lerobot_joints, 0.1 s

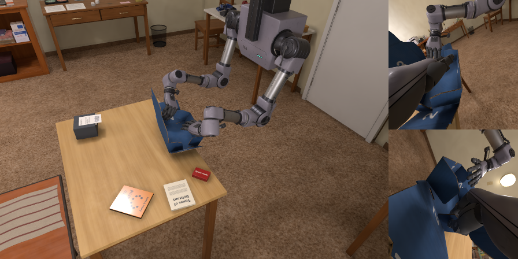R joints 11 -4 102 42 -82 -102, 535 -114 805, 58 14 -80, -12 99 9, 0, tips 15 39 123, 21 51 125, 5 52 124, -11 52 121, -28 48 110. L joints 17 0 99 51 -109 -62, 455 125 815, -12 -18 -98, -10 98 -17, 29, tips 56 -104 74, 30 -143 97, 5 -154 102, -20 -145 97, -44 -122 85. Torso joints 422. Base. Camera 970 992 1702, -38 -67 -64, -88 47 2
{"right_j1.pos": 10.5, "right_j2.pos": -4.2, "right_j3.pos": 101.9, "right_j4.pos": 41.6, "right_j5.pos": -82.4, "right_j6.pos": -102.4, "right_grip.pos": 0, "right_thumb_x.pos": 14.5, "right_thumb_y.pos": 39.4, "right_thumb_z.pos": 123.3, "right_index_x.pos": 20.7, "right_index_y.pos": 51.1, "right_index_z.pos": 125.3, "right_middle_x.pos": 5.0, "right_middle_y.pos": 51.8, "right_middle_z.pos": 124.1, "right_ring_x.pos": -11.2, "right_ring_y.pos": 52.0, "right_ring_z.pos": 121.1, "right_little_x.pos": -28.3, "right_little_y.pos": 48.5, "right_little_z.pos": 109.7, "left_j1.pos": 16.9, "left_j2.pos": 0.1, "left_j3.pos": 98.6, "left_j4.pos": 50.7, "left_j5.pos": -108.8, "left_j6.pos": -61.6, "left_grip.pos": 31, "left_thumb_x.pos": 55.6, "left_thumb_y.pos": -103.9, "left_thumb_z.pos": 74.2, "left_index_x.pos": 30.3, "left_index_y.pos": -142.9, "left_index_z.pos": 97.1, "left_middle_x.pos": 5.0, "left_middle_y.pos": -153.6, "left_middle_z.pos": 101.8, "left_ring_x.pos": -20.1, "left_ring_y.pos": -144.5, "left_ring_z.pos": 97.4, "left_little_x.pos": -44.3, "left_little_y.pos": -122.0, "left_little_z.pos": 85.1, "t1.pos": 421.8, "forward.pos": 0.0, "left.pos": 0.0, "turn_left.pos": 0.0}

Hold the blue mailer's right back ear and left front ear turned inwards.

{"right_j1.pos": 10.9, "right_j2.pos": -4.1, "right_j3.pos": 100.8, "right_j4.pos": 41.6, "right_j5.pos": -82.3, "right_j6.pos": -102.6, "right_grip.pos": 0, "right_thumb_x.pos": 19.4, "right_thumb_y.pos": 65.3, "right_thumb_z.pos": 111.3, "right_index_x.pos": 19.3, "right_index_y.pos": 32.8, "right_index_z.pos": 116.2, "right_middle_x.pos": 5.0, "right_middle_y.pos": 46.5, "right_middle_z.pos": 121.9, "right_ring_x.pos": -11.1, "right_ring_y.pos": 48.4, "right_ring_z.pos": 119.7, "right_little_x.pos": -28.7, "right_little_y.pos": 48.3, "right_little_z.pos": 109.7, "left_j1.pos": 18.0, "left_j2.pos": 0.4, "left_j3.pos": 96.5, "left_j4.pos": 51.3, "left_j5.pos": -108.8, "left_j6.pos": -63.2, "left_grip.pos": 31, "left_thumb_x.pos": 55.2, "left_thumb_y.pos": -103.5, "left_thumb_z.pos": 74.2, "left_index_x.pos": 30.6, "left_index_y.pos": -143.6, "left_index_z.pos": 96.4, "left_middle_x.pos": 5.0, "left_middle_y.pos": -153.0, "left_middle_z.pos": 102.2, "left_ring_x.pos": -19.8, "left_ring_y.pos": -144.6, "left_ring_z.pos": 97.4, "left_little_x.pos": -44.5, "left_little_y.pos": -121.9, "left_little_z.pos": 85.2, "t1.pos": 421.4, "forward.pos": 0.1, "left.pos": 0.0, "turn_left.pos": 0.0}
